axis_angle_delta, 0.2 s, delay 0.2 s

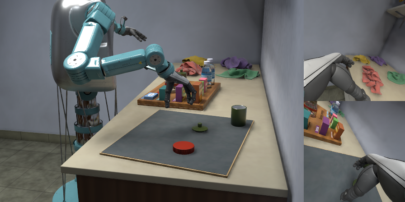R 292 -531 102, 1 1 -100, 99 12 1, 84, tips 15 -2 125, 23 97 126, 6 96 125. L 429 430 247, 71 -41 -57, -50 -86 0, 96, tips 15 12 123, 21 -106 124, 4 -106 125. Base. Camera -186 -1720 484, 28 92 -28, 95 -30 -2

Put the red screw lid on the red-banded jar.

right position: -3.0 -9.2 -1.1; rotation: -0.04 0.04 -1.00 11.0; gripper: 8.4; index: 0.0 0.0 0.0; middle: 0.0 0.1 0.0
left position: 0.0 0.0 0.0
